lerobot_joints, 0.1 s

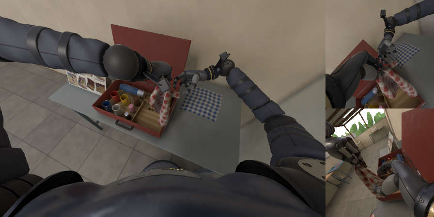R joints 41 44 -39 92 123 -73 5, 460 -105 342, -66 64 -40, 70 72 0, 41, tips 15 21 124, 23 77 125, 6 76 125, -10 40 65, -21 39 59. L joints 112 31 -102 130 59 -56 74, 425 -27 403, 13 -12 -98, -74 65 -17, 0, tips 15 -41 125, 24 -53 126, 4 -49 126, -10 -43 56, -22 -42 51. Torso joints 830. Base. Head -3 58. Camera 119 -4 727, 53 -3 -85, -5 -100 0
{"right_j1.pos": 41.1, "right_j2.pos": 43.7, "right_j3.pos": -38.9, "right_j4.pos": 92.2, "right_j5.pos": 122.6, "right_j6.pos": -72.7, "right_j7.pos": 4.5, "right_grip.pos": 42, "right_thumb_x.pos": 15.3, "right_thumb_y.pos": 20.8, "right_thumb_z.pos": 123.8, "right_index_x.pos": 23.3, "right_index_y.pos": 76.6, "right_index_z.pos": 125.4, "right_middle_x.pos": 6.1, "right_middle_y.pos": 76.3, "right_middle_z.pos": 125.0, "right_ring_x.pos": -10.0, "right_ring_y.pos": 40.4, "right_ring_z.pos": 65.1, "right_little_x.pos": -21.5, "right_little_y.pos": 39.3, "right_little_z.pos": 58.7, "left_j1.pos": 112.3, "left_j2.pos": 31.2, "left_j3.pos": -102.1, "left_j4.pos": 130.2, "left_j5.pos": 58.8, "left_j6.pos": -55.6, "left_j7.pos": 73.6, "left_grip.pos": 0, "left_thumb_x.pos": 15.1, "left_thumb_y.pos": -40.6, "left_thumb_z.pos": 125.2, "left_index_x.pos": 23.7, "left_index_y.pos": -52.9, "left_index_z.pos": 125.7, "left_middle_x.pos": 3.6, "left_middle_y.pos": -49.2, "left_middle_z.pos": 125.8, "left_ring_x.pos": -10.1, "left_ring_y.pos": -42.9, "left_ring_z.pos": 55.8, "left_little_x.pos": -21.9, "left_little_y.pos": -41.8, "left_little_z.pos": 51.0, "t1.pos": 829.8, "forward.pos": 0.0, "left.pos": 0.0, "turn_left.pos": 0.0, "pan.pos": -3.0, "tilt.pos": 58.1}

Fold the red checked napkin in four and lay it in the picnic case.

{"right_j1.pos": 39.5, "right_j2.pos": 44.0, "right_j3.pos": -39.2, "right_j4.pos": 95.0, "right_j5.pos": 121.7, "right_j6.pos": -70.6, "right_j7.pos": 5.3, "right_grip.pos": 39, "right_thumb_x.pos": 15.3, "right_thumb_y.pos": 17.8, "right_thumb_z.pos": 123.8, "right_index_x.pos": 23.3, "right_index_y.pos": 75.6, "right_index_z.pos": 125.4, "right_middle_x.pos": 6.1, "right_middle_y.pos": 76.3, "right_middle_z.pos": 126.0, "right_ring_x.pos": -10.0, "right_ring_y.pos": 40.4, "right_ring_z.pos": 66.1, "right_little_x.pos": -21.5, "right_little_y.pos": 39.3, "right_little_z.pos": 59.7, "left_j1.pos": 112.2, "left_j2.pos": 31.2, "left_j3.pos": -102.1, "left_j4.pos": 130.2, "left_j5.pos": 58.8, "left_j6.pos": -55.6, "left_j7.pos": 73.6, "left_grip.pos": 0, "left_thumb_x.pos": 17.8, "left_thumb_y.pos": -66.8, "left_thumb_z.pos": 114.0, "left_index_x.pos": 20.6, "left_index_y.pos": -40.4, "left_index_z.pos": 120.4, "left_middle_x.pos": 5.1, "left_middle_y.pos": -37.3, "left_middle_z.pos": 119.2, "left_ring_x.pos": -10.2, "left_ring_y.pos": -43.2, "left_ring_z.pos": 55.4, "left_little_x.pos": -21.5, "left_little_y.pos": -41.8, "left_little_z.pos": 51.0, "t1.pos": 829.8, "forward.pos": 0.0, "left.pos": 0.0, "turn_left.pos": 0.0, "pan.pos": -3.0, "tilt.pos": 57.9}
